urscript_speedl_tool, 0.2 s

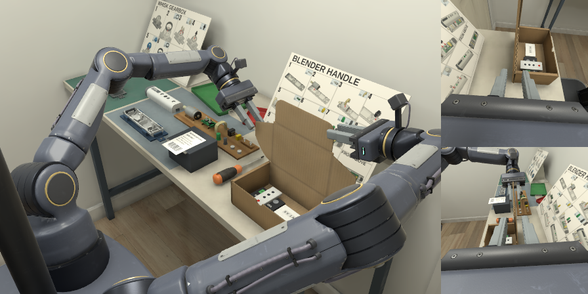R 247 491 779, -60 26 76, 79 -1 62, 26. L 79 588 992, 51 57 -64, -78 0 -62, 26. Base. Camera 766, -2 56 83, 100 3 0

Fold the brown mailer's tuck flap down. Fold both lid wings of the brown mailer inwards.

speedl(in_tool([-0.004, -0.004, 0.064, 0.00, 0.01, -0.03]), a=5) # right
rq_move(195) # right
speedl(in_tool([0.000, 0.003, 0.084, 0.02, 0.00, -0.01]), a=5) # left
rq_move(195) # left
set_base([0.000, 0.000, 0.00])
